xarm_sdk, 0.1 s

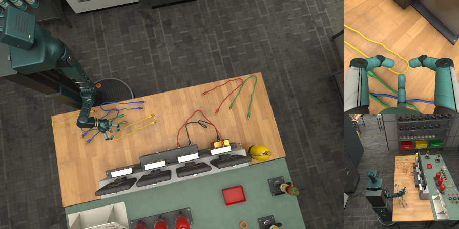R 174 -422 92, 29 -52 -80, -94 -30 -15, 35, tips 0 -26 136, 22 13 137, -23 13 136. Base. Camera 567 -566 1482, 3 14 -99, 98 -21 0
arm.set_servo_cartesian([174.0, -421.6, 92.4, -169.2, -35.5, -78.7])
arm.set_gripper_position(204)
arm.move_thumb(0.0, -25.9, 136.4)
arm.move_index(22.5, 13.0, 136.8)
arm.move_middle(-22.8, 13.2, 136.4)
base.move(0.0, 0.0, 0.0)

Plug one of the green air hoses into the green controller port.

arm.set_servo_cartesian([184.5, -395.5, 85.9, -158.5, -24.2, -84.1])
arm.set_gripper_position(205)
arm.move_thumb(0.0, -26.3, 136.3)
arm.move_index(22.4, 12.8, 136.9)
arm.move_middle(-23.1, 13.2, 136.7)
base.move(0.3, 0.0, 0.0)
